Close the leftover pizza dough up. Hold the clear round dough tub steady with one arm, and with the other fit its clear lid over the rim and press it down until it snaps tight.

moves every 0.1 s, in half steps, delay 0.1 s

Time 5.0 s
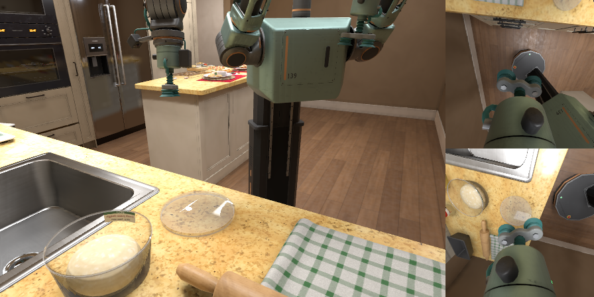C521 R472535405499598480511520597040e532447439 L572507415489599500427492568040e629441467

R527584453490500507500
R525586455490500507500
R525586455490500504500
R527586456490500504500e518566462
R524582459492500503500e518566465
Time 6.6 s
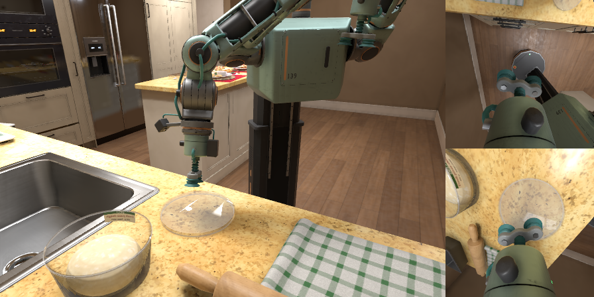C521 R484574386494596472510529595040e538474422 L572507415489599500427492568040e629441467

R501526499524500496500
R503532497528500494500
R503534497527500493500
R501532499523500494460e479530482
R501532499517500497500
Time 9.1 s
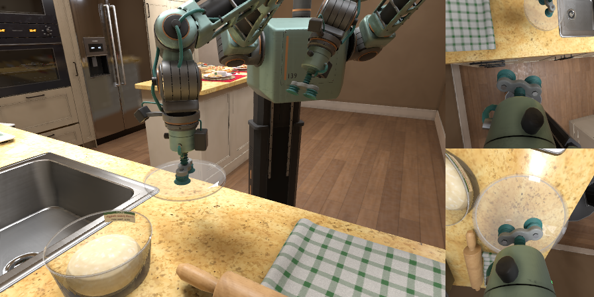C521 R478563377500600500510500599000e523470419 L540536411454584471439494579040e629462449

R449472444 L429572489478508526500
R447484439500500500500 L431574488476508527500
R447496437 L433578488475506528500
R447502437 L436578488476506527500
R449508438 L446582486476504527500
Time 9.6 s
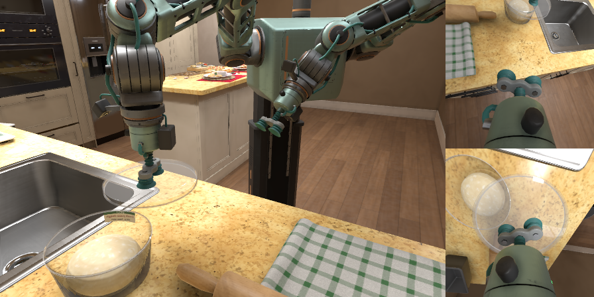C521 R464558361500600501511499599000e501474416 L521556408435564459446498584040e622484440

R450512439 L453588485478504528500
R454514444 L457592480479502530500
R460518449500500500500e453536502 L457586475480500528500e479632496
R467522459e425582505 L453572471485500521500e476632507
R474522469 L450556468490500516500e473622516
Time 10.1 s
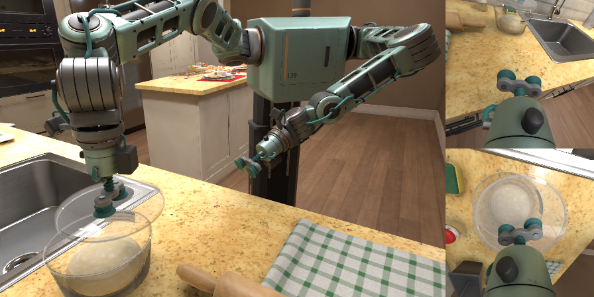C521 R453562347500600500511500599000e479490416 L509577402422539451447500585040e616516438

R479528482 L453540471494500509500e470592519
R490524490 L463522475496500504500e472560517
R499516496 L480510486e483532511
hold
hold
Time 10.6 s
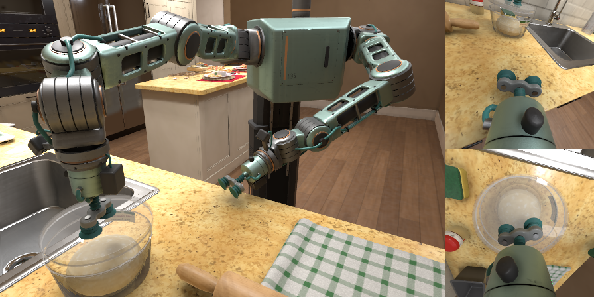C521 R449566344500600500511500599000e473500417 L501583397420535450447500585040e611530441

R500500500
L499500499
hold
hold
L499500499
hold
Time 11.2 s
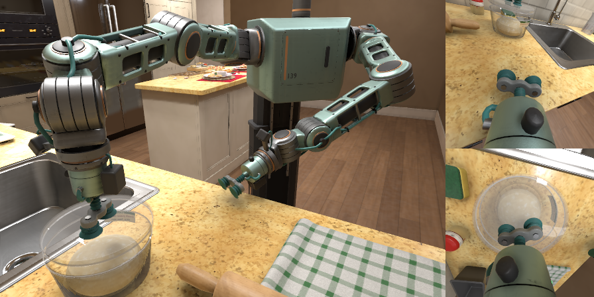C521 R449566344500600500511500599000e473500417 L501583397420534450447500585040e611530441

hold
hold
R497508497
R496516496
R496518496
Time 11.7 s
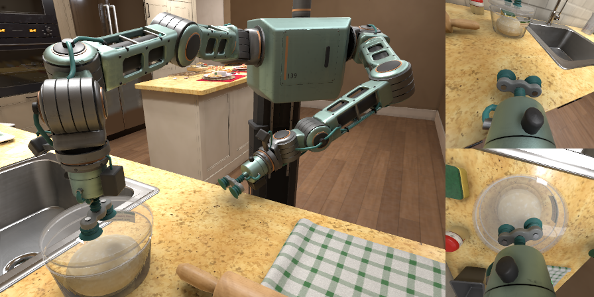C521 R449568344500600500511500599000e473502417 L501583397420534450447500585040e611530441

R497518497
R500514500
R500512500
R500510500
R500508500
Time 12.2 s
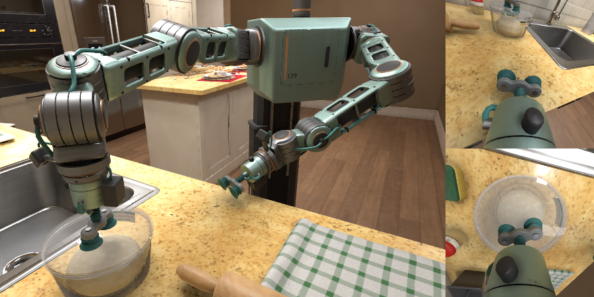C521 R449572343500600500511500599000e473505417 L501583397420534450447500585040e611530441

hold
R500502500
hold
hold
R504500504 L500500500
R510502513
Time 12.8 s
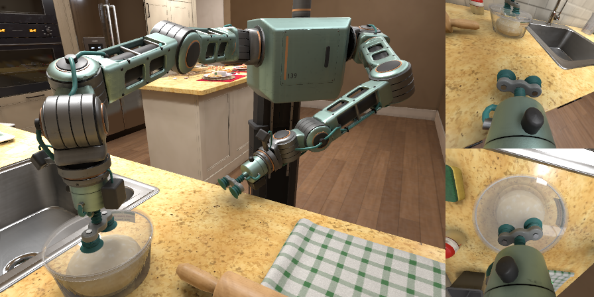C521 R449572344500600500511500599000e473504416 L500583397420534450447500585040e611530441

R520502523
R528500534
R536500544
R541500549
R546500556
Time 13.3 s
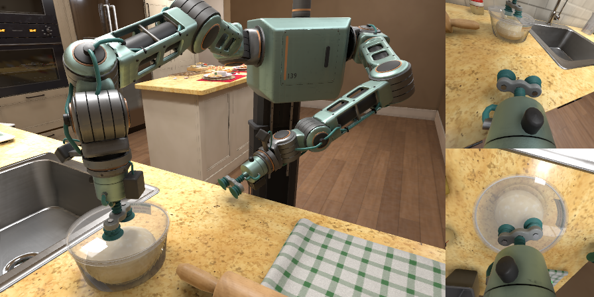C521 R458573354500600500511500599000e489490413 L501583397420534450447500585040e611531441

R548500559
R551500562501500501500
R553502561
R553502561
R551502559
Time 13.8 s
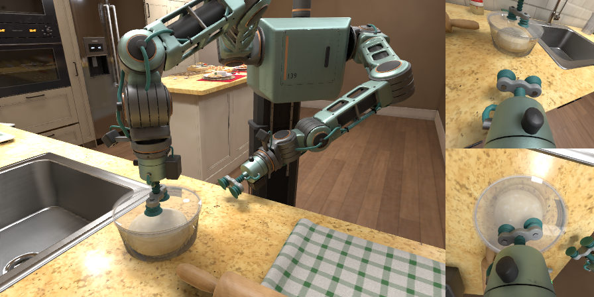C521 R472573371500600500511500599000e514480414 L501583397420534450447500585040e611530441

R547502555500500500500
R541502552
R538502546
R534502539
R530502535
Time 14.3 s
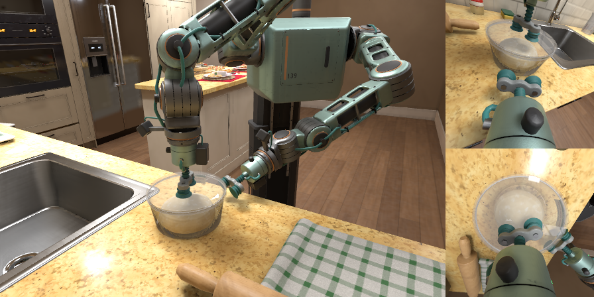C521 R482573382500600500511500599000e529476418 L501583397420534450447500585040e611530441

R526502528
R519502521
R513502515
R509502511
hold
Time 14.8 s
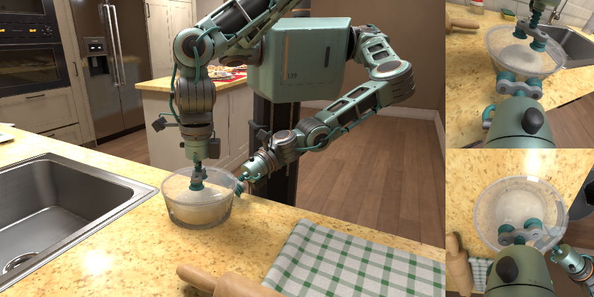C521 R486573388500600500511500599000e534474420 L501583397420534450447500585040e611530441

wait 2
R503506500
R503512500
R503516500
R503520500
R503524500
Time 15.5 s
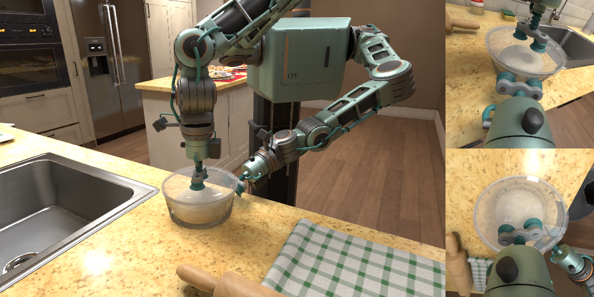C521 R486573388500600500511500599000e534474420 L501583397420534450447500585040e611531441

R504526501
R504528501
hold
R504528501
hold
R504520501
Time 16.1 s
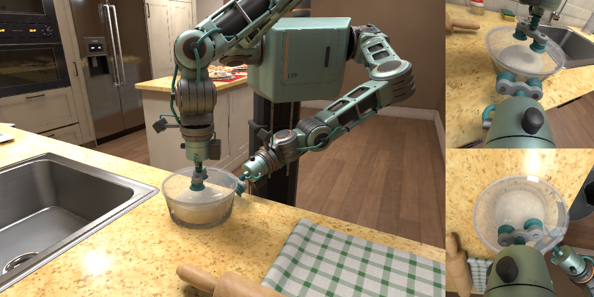C521 R486574388500600500511500599000e533475420 L501583398420534450447500585040e611531441

R504510501
R504502501
R504496501
R504492501
R501492501
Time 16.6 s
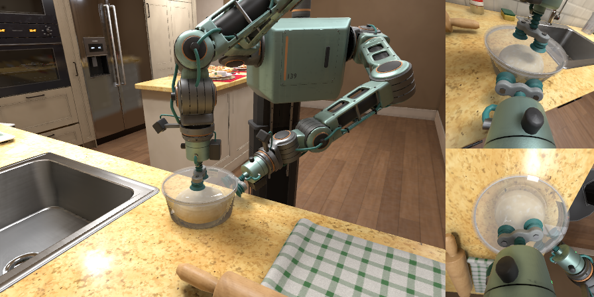C521 R486573388500600500511500599000e534474420 L501583397420534450447500585040e611531441

R501494501
hold
hold
R496490493 L504498501
R489480486 L510498507
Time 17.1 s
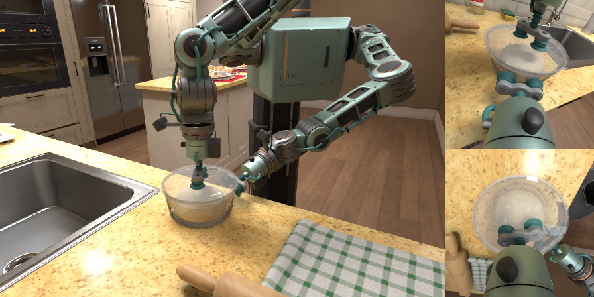C521 R486573387500600500511500599000e534473420 L501583397420534450447500585040e612530441

R477478472 L517500511
R463482458 L524498515501500499500
R452486444e445512482 L531494520503500497500
R444488437 L537488522503500494500
R443490435 L543482525506500491500
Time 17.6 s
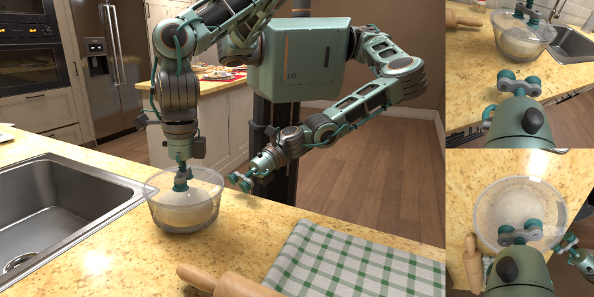C521 R476569375500600500511500599000e521475417 L508582402421537451447500585040e619527439

R442494434 L547474529507500490500
R443496432 L543470528507500487500
R443498432 L537468525508500486500
R444502434500500500500 L531470520508500486500
R449504438 L526472517507500487500
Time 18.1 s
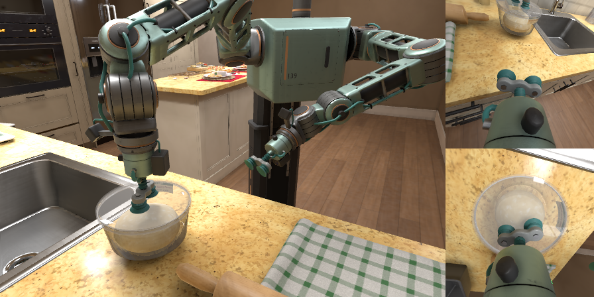C521 R461568357500600501511499599000e496483414 L519574409426548453447500585040e630515437

R453506445 L521476513508500489500
R460508452 L517478511507500490500
R469510461 L513480510506500491500
R476512468 L511484508504500493500
R484514479 L507492504
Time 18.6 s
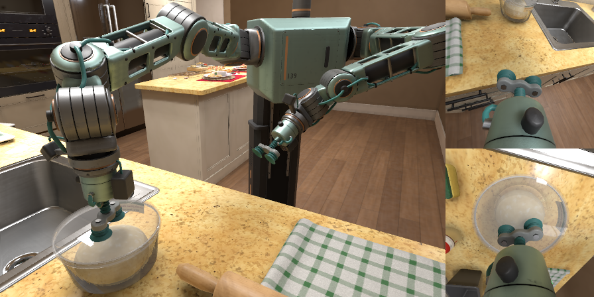C521 R450571345500600501511499599000e475501416 L523568411431557456447500585040e632507437

R490514487
R497508494e492526506
R501504499e496516501
Re500506500
hold
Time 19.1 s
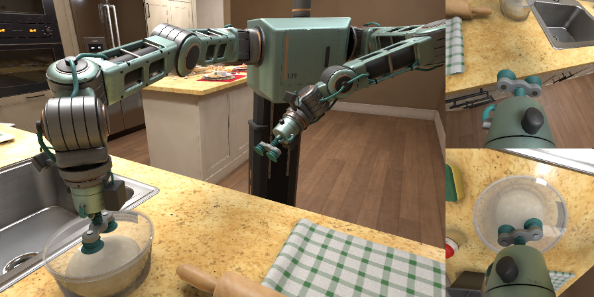C521 R449573343500600499511501599000e472506417 L524568412431557456447500585040e632507437

R500504500
hold
hold
R500506500501500501530
hold
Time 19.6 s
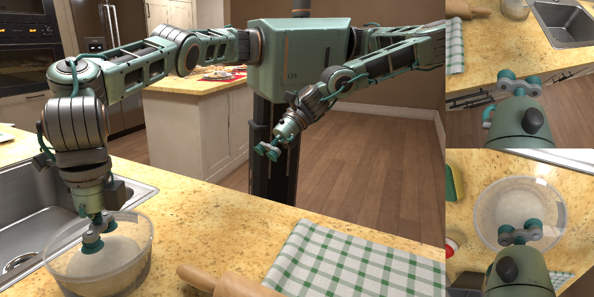C521 R449573343500600499511501599000e472507417 L524568412431557456447500585040e632507437

hold
hold
hold
hold
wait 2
R501500501
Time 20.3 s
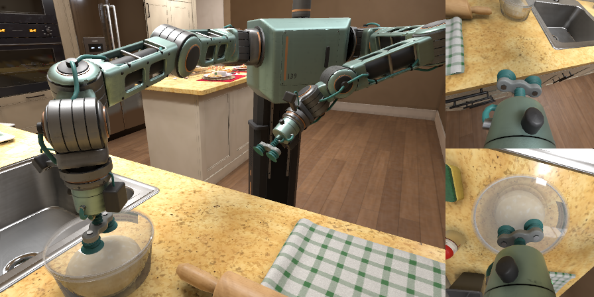C521 R449574343500600500511500599040e473507417 L524568412431557456447500585040e632507437

R500486503
R501468504497500500500
R506444511492498503500
R511426520487498504500
R514420531483500506500e598386490
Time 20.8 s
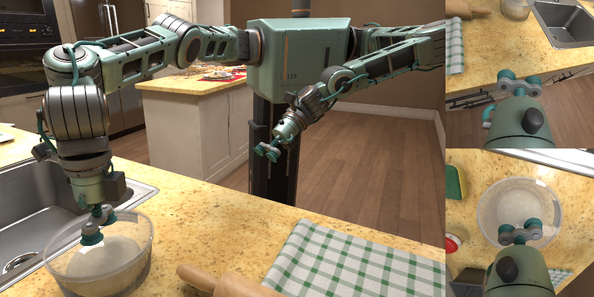C521 R450564345498600495510506599040e479493416 L523568411431557456447500585040e632507437

R514420540479502507500e624386496
R514424542476502510500e624402508
R514434545476500510500e613426516
R514446542479500510500
R513460535482500510500
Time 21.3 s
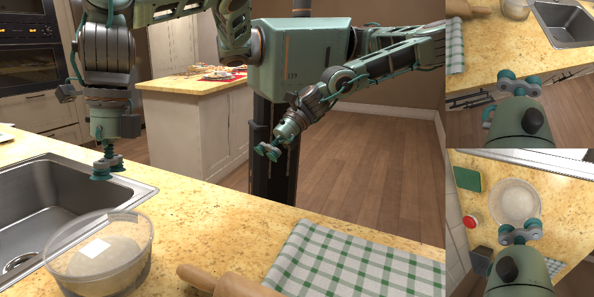C521 R454547355491597475510525596040e509470418 L524568412431557456447500585040e632507437

R510474524487500507500
R506488511
R500498503
hold
hold
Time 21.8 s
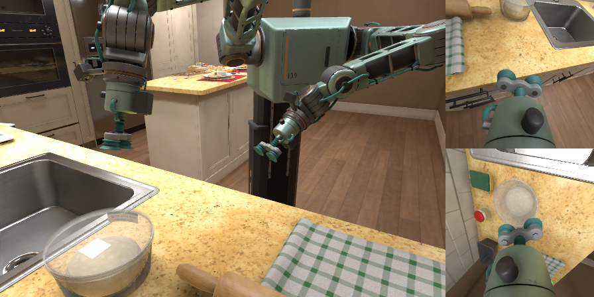C521 R455542360488594468509533594040e515467420 L524568412431557456447500585040e632507437

hold
hold
R503500500
hold
hold
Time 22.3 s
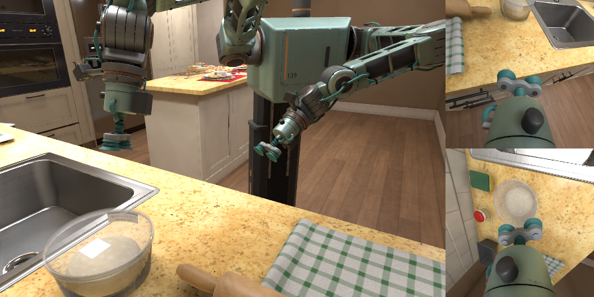C521 R455542360488594468509533594040e515467420 L524568412431557456447500585040e632507437

R501500501
hold
hold
hold
hold
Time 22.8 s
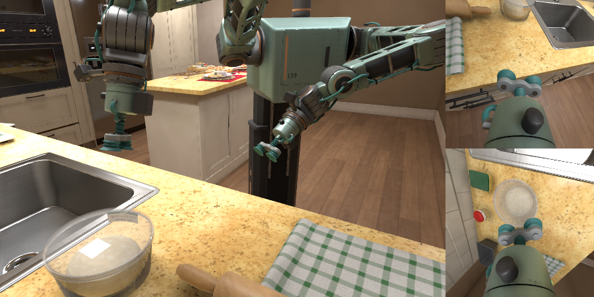C521 R456543360488594468509533594040e516467420 L524568412431557456447500585040e632507437

hold
hold
hold
hold
hold
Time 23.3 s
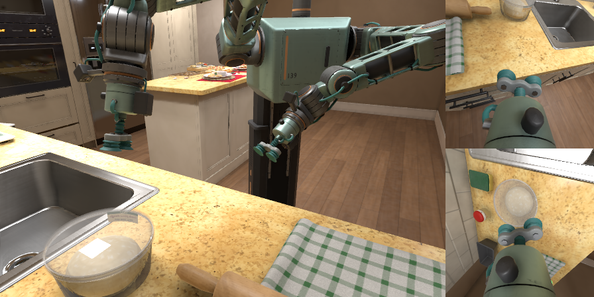C521 R456543360488594468509533594040e516467420 L524568412431557456447500585040e632507437

hold
hold
hold
hold
hold
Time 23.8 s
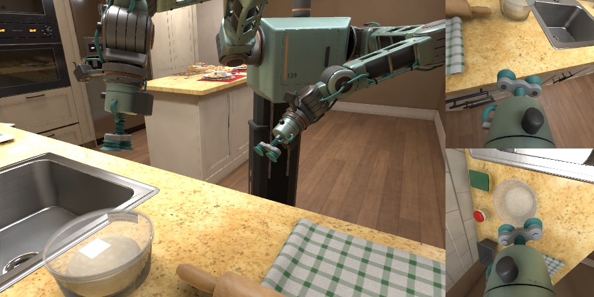C521 R456543360488594468509533594040e516467420 L524568412431557456447500585040e632507437

done
